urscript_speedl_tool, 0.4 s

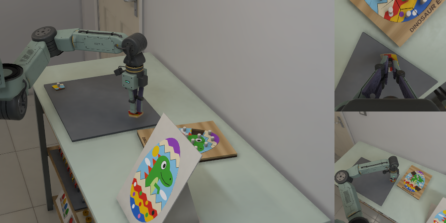R -102 862 1638, -1 100 0, -54 0 -84, 9. Base. Camera 1766, 1 47 88, 100 -2 0

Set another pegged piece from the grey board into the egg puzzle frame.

speedl(in_tool([0.163, 0.059, 0.000, -0.01, 0.00, 0.73]), a=5)
rq_move(254)
set_base([0.000, 0.000, 0.000])
